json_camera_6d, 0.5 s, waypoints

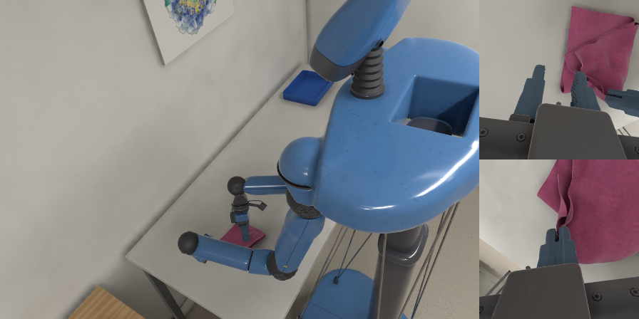R 26 312 1450, 16 95 28, 2 -29 96, 3. L -91 360 1416, 35 35 87, 56 -82 11, 34. Base. Camera 2086, -16 -72 -68
{"right": {"position": [0.026, 0.312, 1.450], "rotation": [-0.986, 0.150, 0.069, 0.024, -0.286, 0.958], "gripper": 0.003}, "left": {"position": [-0.091, 0.360, 1.416], "rotation": [-0.751, -0.446, 0.486, 0.557, -0.824, 0.106], "gripper": 0.034}, "base": [0.000, 0.000, 0.000]}

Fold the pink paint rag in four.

{"right": {"position": [0.026, 0.312, 1.450], "rotation": [-0.986, 0.143, 0.080, 0.045, -0.231, 0.972], "gripper": 0.001}, "left": {"position": [-0.078, 0.355, 1.440], "rotation": [-0.891, -0.199, 0.407, 0.268, -0.956, 0.119], "gripper": 0.034}, "base": [0.000, 0.000, 0.000]}
